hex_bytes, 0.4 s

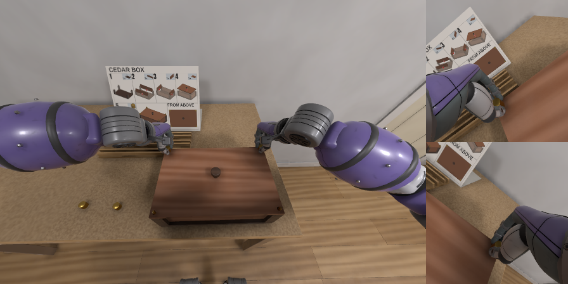R 167 392 319, 0 100 0, -12 0 99, 10, tips 16 34 124, 20 56 124, 4 61 125, -12 55 121. L -158 389 311, 0 100 0, -6 0 -100, 12, tips 16 -32 124, 22 -58 125, 3 -60 125, -13 -55 122. Base. Head 0 49. Camera 521, 0 75 66, 100 0 0

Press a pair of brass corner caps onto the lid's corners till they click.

800800800800800800FFF8008008008008008008008008008008008007FF7FF7D7800800800FFF800800800800800800800800800800800800800800800800800
